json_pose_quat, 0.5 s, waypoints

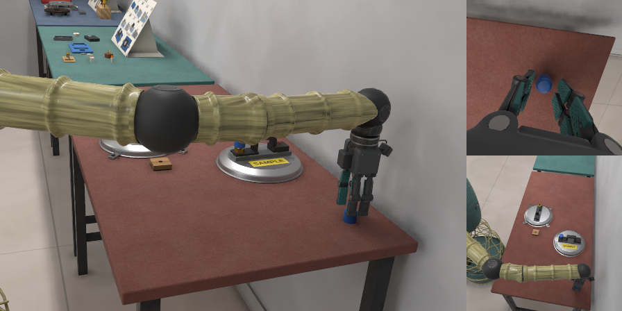R 949 -543 48, 0 0 -100, -31 -95 0, 44. Camera 130 -1344 605, 48 79 -39, 87 -49 7
{"arm": {"position": [0.949, -0.543, 0.048], "rotation": [0.001, -0.988, 0.155, -0.001], "gripper": 0.044}}

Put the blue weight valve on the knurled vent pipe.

{"arm": {"position": [0.949, -0.543, 0.029], "rotation": [0.000, -0.987, 0.159, -0.002]}}
